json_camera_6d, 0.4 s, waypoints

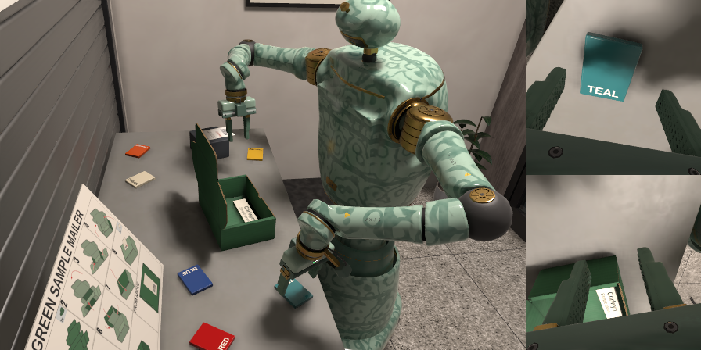R -79 -125 1369, 3 92 40, 92 -19 35, 45. L 81 245 985, -16 73 66, -80 29 -52, 85. Base. Camera 790, 5 -84 -53
{"right": {"position": [-0.079, -0.125, 1.369], "rotation": [-0.399, -0.355, 0.846, 0.916, -0.186, 0.354], "gripper": 0.045}, "left": {"position": [0.081, 0.245, 0.985], "rotation": [0.571, 0.619, -0.539, -0.805, 0.291, -0.518], "gripper": 0.085}, "base": [0.000, 0.000, 0.000]}

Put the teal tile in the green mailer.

{"right": {"position": [-0.079, -0.125, 1.369], "rotation": [-0.399, -0.355, 0.846, 0.916, -0.186, 0.354], "gripper": 0.045}, "left": {"position": [0.076, 0.264, 1.013], "rotation": [0.585, 0.614, -0.530, -0.794, 0.299, -0.529], "gripper": 0.085}, "base": [0.000, 0.000, 0.000]}
